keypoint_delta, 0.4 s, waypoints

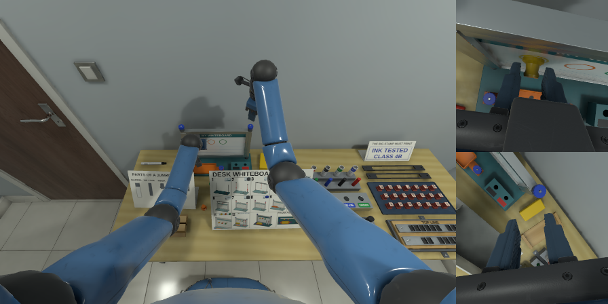R 106 523 612, 0 96 29, 48 -26 84, 33. L -146 753 640, 0 79 62, 100 0 1, 30. Base. Head 0 52. Camera 918, 0 78 62, 100 0 0

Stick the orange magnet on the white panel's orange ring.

R501501499 L501501459498498502498498502 B500501500 E500500
